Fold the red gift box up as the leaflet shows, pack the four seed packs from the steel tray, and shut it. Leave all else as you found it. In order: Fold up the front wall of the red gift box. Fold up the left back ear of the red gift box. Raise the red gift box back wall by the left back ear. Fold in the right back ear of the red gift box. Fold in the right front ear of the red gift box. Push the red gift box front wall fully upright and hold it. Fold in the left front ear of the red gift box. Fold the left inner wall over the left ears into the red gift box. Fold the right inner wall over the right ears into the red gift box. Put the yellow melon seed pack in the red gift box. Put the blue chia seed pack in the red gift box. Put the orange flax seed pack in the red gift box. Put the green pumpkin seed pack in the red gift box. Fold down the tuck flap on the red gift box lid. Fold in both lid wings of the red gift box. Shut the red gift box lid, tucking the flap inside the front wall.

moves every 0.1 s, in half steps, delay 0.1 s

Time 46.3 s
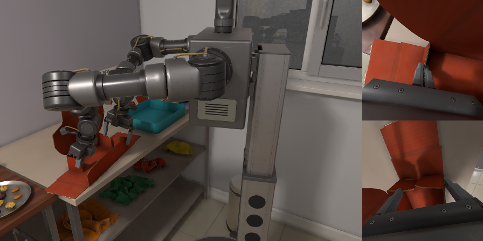C523 R425647539475597503592525468107e454553589 L397652491463592513534500594002e420555430

hold
hold
hold
L491506502500500500524
hold
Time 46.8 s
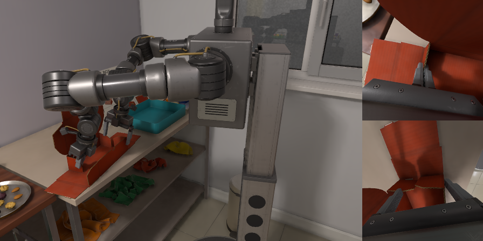C523 R425647539475597503592525469107e454553589 L397652491463592513534500594002e420555429

hold
hold
L493508502
L493514502499502498500
L496508501499502496500
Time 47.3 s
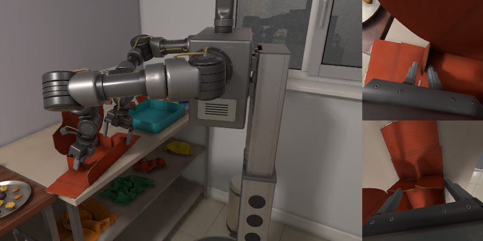C523 R425647539475597503592525469107e454553589 L396652491463592513534500594026e420555429

L503470497
L514432485501500496474
L528430466505500491500
L538452444508500486500
L543480425514500479500
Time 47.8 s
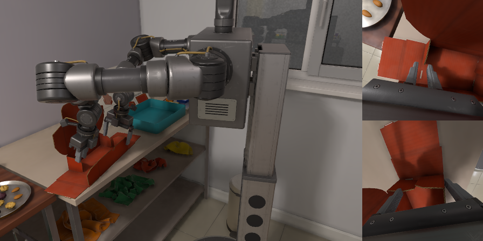C523 R425647539475597503592525469107e454553589 L402641486467593515534497594016e420548423

L549498418515500475500
L560516423512500480500e530508392
L564530441508500488500
L537554471
L501570496
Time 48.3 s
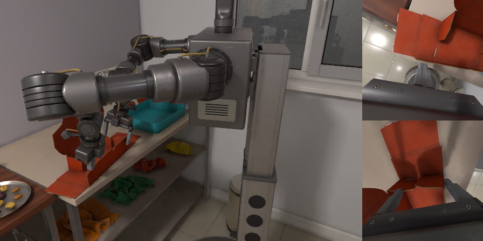C523 R425647539475597503592525469107e454553589 L418642468480595525533483593000e427548397

L461562514
L439542525499500496500
L433522540498500491500
L439510556497502489500
L454506570494502486500e475492591
